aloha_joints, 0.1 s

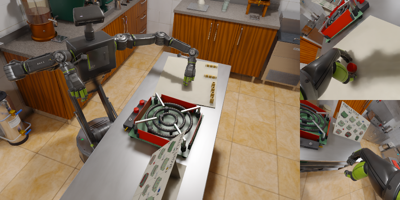R joints 129 67 -97 115 88 -85 49, 440 -282 1167, 0 0 -100, 100 0 0, 24, tips 15 28 125, 23 66 125, 6 66 125, -10 40 66, -22 39 59. L joints 77 76 -82 63 125 -72 -75, 465 516 927, 1 0 -100, -59 81 -1, 46, tips 15 -16 124, 23 -77 125, 6 -78 125, -10 -40 66, -21 -39 60. Torso joints 412. Base. Camera 1362 -597 1948, -58 49 -65, 63 78 3
[1.342, 1.326, -1.429, 1.097, 2.185, -1.251, -1.307, 0.48, 0.015, -0.016, 0.124, 0.023, -0.077, 0.125, 0.006, -0.078, 0.125, -0.010, -0.040, 0.066, -0.021, -0.039, 0.060, 2.259, 1.167, -1.699, 2.015, 1.545, -1.482, 0.849, 0.25, 0.015, 0.028, 0.125, 0.023, 0.066, 0.125, 0.006, 0.066, 0.125, -0.010, 0.040, 0.066, -0.022, 0.039, 0.059, 0.412, 0.000, 0.000, 0.000]

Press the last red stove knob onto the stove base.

[1.343, 1.326, -1.428, 1.098, 2.185, -1.252, -1.307, 0.39, 0.015, -0.021, 0.124, 0.023, -0.073, 0.125, 0.006, -0.074, 0.125, -0.010, -0.040, 0.066, -0.021, -0.039, 0.059, 2.259, 1.167, -1.699, 2.015, 1.545, -1.482, 0.849, 0.25, 0.014, 0.027, 0.125, 0.023, 0.066, 0.125, 0.006, 0.066, 0.125, -0.010, 0.040, 0.066, -0.021, 0.039, 0.059, 0.412, 0.000, 0.000, 0.000]
